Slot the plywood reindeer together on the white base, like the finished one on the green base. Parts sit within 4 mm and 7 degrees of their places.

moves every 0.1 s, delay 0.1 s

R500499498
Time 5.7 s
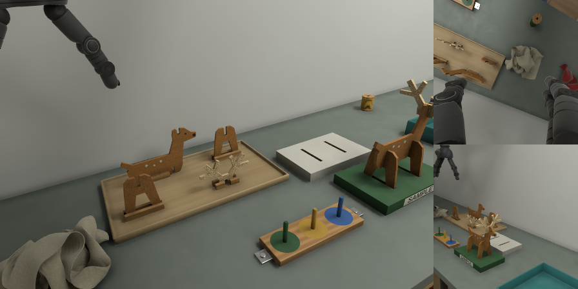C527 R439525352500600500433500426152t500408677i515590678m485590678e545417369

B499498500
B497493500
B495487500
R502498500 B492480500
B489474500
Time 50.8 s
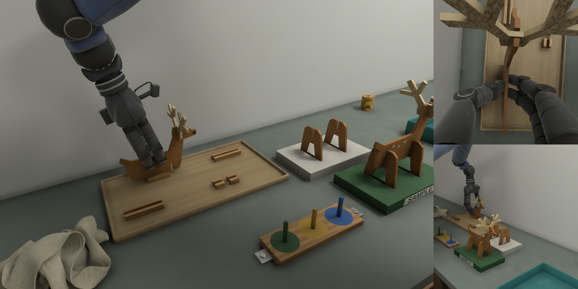C527 R457578395525597508544496410000t500488676i515511678m485510677e539451376

R504467499
R510462500
R518461501
R528462502e523471505
R537468504e531471511
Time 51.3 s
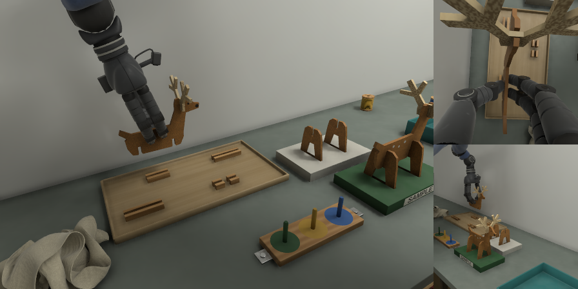C527 R462560395524597508545496411000t500488676i515511678m485510677e546438376

R545478505
R549487505
R551494505
R551498505
R551498505e540490522
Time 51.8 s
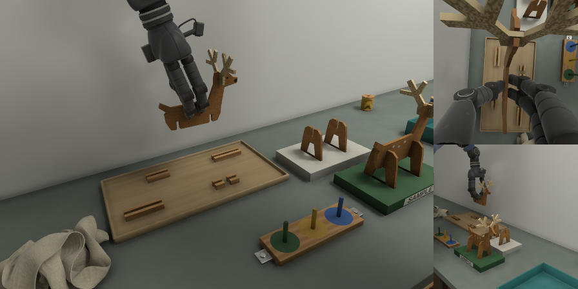C527 R486550399524597508545497411000t500488676i515511678m485510677e569424389

R551498504e540491520
R552498504e541493519
R552499505e542495519
R551498506e542496517
R551499505500501499500e543497516
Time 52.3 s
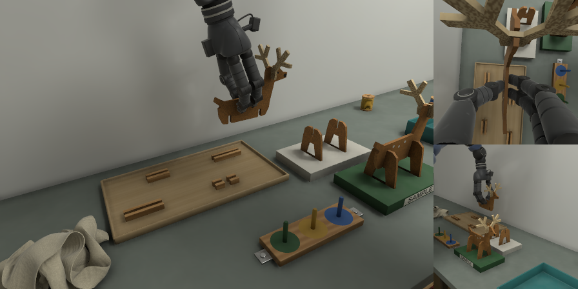C527 R515550403524597508545497411000t500488676i515511678m485510677e594418401

R551498505e544497514
R551498505e544498512
R549498505e543499511
R545498504e540501510
R540498504e536501508
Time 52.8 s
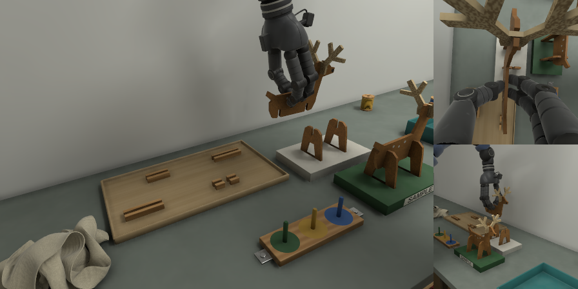C527 R543550407524597508544497410000t500488676i515511678m485510677e620416408

R535500503e532502506
R529503502
R521507501
R512511500
R505513499
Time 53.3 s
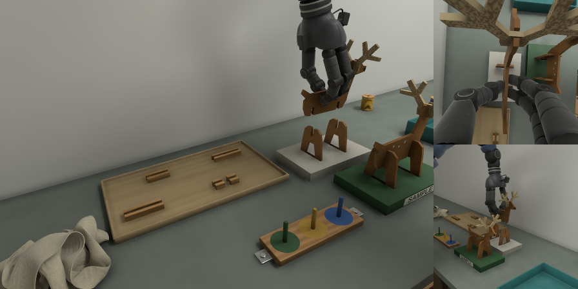C527 R561552410524597508544496410000t500488676i515511678m485510677e636417412

R501510499
R500505498
R500501498
hold
hold
